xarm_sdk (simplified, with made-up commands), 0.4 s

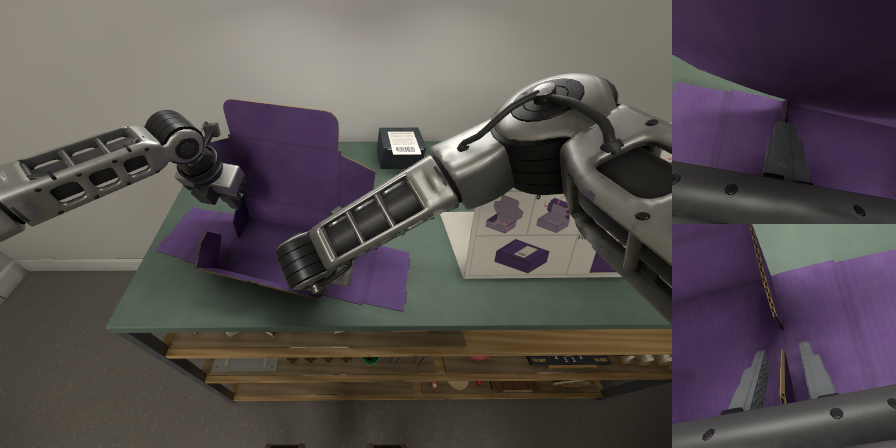R 420 14 27, 50 -13 -86, -25 -97 0, 34. L 548 221 87, 31 -8 -95, -25 -97 0, 0. Base. Head 0 49. Camera 117 0 505, 66 0 -75, 0 -100 0
right.set_servo_cartesian([420.0, 14.3, 27.3, -179.9, -30.8, -14.6])
right.set_gripper_position(259)
left.set_servo_cartesian([547.6, 221.0, 86.9, 180.0, -18.7, -14.7])
left.set_gripper_position(0)
base.move(0.0, 0.0, 0.0)
head.move(0.0, 48.6)

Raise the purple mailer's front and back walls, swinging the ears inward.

right.set_servo_cartesian([458.8, 3.0, 20.6, -180.1, -30.9, -14.7])
left.set_servo_cartesian([547.6, 221.5, 81.5, 180.0, -18.3, -14.7])
base.move(0.1, 0.0, 0.0)
head.move(0.2, 48.6)
